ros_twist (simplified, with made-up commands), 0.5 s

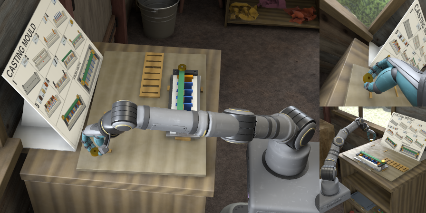R 632 173 60, 0 -1 -100, 87 -50 1, 20, tips 12 23 104, 20 57 105, 6 54 105. Base. Camera 348 1082 1112, 8 -72 -69, -99 -10 -1

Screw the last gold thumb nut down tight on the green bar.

twist: {linear: {x: -0.167, y: -0.097, z: 0.076}, angular: {x: 0.01, y: 0.00, z: 0.39}}
gripper: {position: 0.003}
thumb: {thumb_x: 0.001, thumb_y: 0.011, thumb_z: -0.004}
index: {index_x: -0.001, index_y: -0.007, index_z: -0.002}
middle: {middle_x: 0.000, middle_y: -0.005, middle_z: -0.004}
cmd_vel: {linear: {x: 0.000, y: 0.000}, angular: {z: 0.000}}
